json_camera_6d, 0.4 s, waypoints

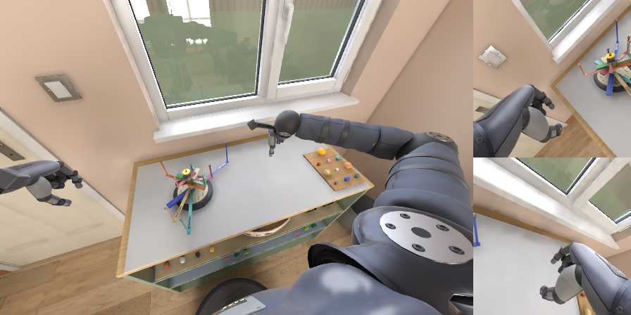R 144 -41 668, 0 69 72, 11 -72 69, 33, tips 15 13 124, 15 80 125, 6 43 74, -10 40 66, -22 39 60. L -423 90 404, 0 68 73, 11 73 -68, 20, tips 15 -22 125, 15 -72 126, 6 -43 74, -10 -40 66, -21 -39 60. Base. Head -26 46. Camera 623, 0 -70 -72
{"right": {"position": [0.144, -0.041, 0.668], "rotation": [-0.993, -0.085, 0.077, 0.115, -0.718, 0.687], "gripper": 0.033, "thumb": [0.015, 0.013, 0.124], "index": [0.015, 0.080, 0.125], "middle": [0.006, 0.043, 0.074], "ring": [-0.010, 0.040, 0.066], "little": [-0.022, 0.039, 0.060]}, "left": {"position": [-0.423, 0.090, 0.404], "rotation": [0.994, -0.080, 0.072, 0.108, 0.729, -0.676], "gripper": 0.020, "thumb": [0.015, -0.022, 0.125], "index": [0.015, -0.072, 0.126], "middle": [0.006, -0.043, 0.074], "ring": [-0.010, -0.040, 0.066], "little": [-0.021, -0.039, 0.060]}, "base": [0.000, 0.000, 0.000], "head": [-0.449, 0.801]}

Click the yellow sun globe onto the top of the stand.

{"right": {"position": [0.282, -0.058, 0.720], "rotation": [-0.951, -0.225, 0.214, 0.311, -0.695, 0.648], "gripper": 0.034, "thumb": [0.015, 0.013, 0.124], "index": [0.015, 0.080, 0.125], "middle": [0.006, 0.044, 0.073], "ring": [-0.010, 0.040, 0.065], "little": [-0.022, 0.039, 0.060]}, "left": {"position": [-0.423, 0.090, 0.404], "rotation": [0.994, -0.080, 0.073, 0.108, 0.729, -0.676], "gripper": 0.020, "thumb": [0.015, -0.022, 0.125], "index": [0.015, -0.072, 0.126], "middle": [0.006, -0.043, 0.074], "ring": [-0.010, -0.040, 0.065], "little": [-0.021, -0.039, 0.060]}, "base": [0.000, 0.000, 0.000], "head": [-0.452, 0.801]}
